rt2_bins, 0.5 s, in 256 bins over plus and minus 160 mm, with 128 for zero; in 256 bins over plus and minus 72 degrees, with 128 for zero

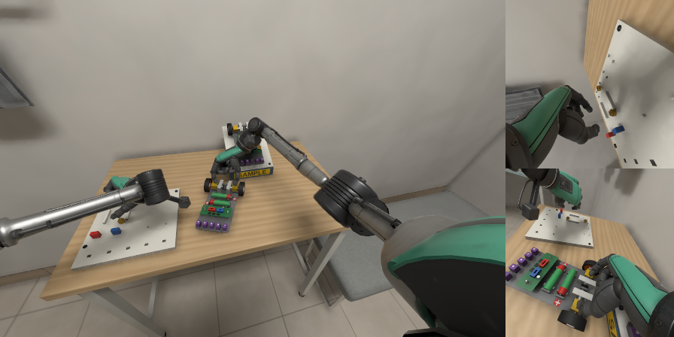R 584 -151 901, -29 18 -94, 52 86 0, 37, tips 16 11 124, 15 82 125, 6 43 75, -10 40 66, -21 39 59. L 561 171 927, 3 75 -66, -100 3 -1, 16, tips 15 -26 124, 15 -69 125, 6 -44 74, -10 -40 66, -22 -39 60. Base. Head -24 34. Camera 119 -36 1346, 70 -34 -63, -41 -91 4

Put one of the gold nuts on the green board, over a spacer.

0 128 128 128 128 128 128 159 127 129 129 128 128 129 128 128 128 128 128 128 128 128 128 129 132 119 129 127 128 210 128 128 128 128 128 128 128 128 128 128 128 128 128 128 128 128 128 128 128 128
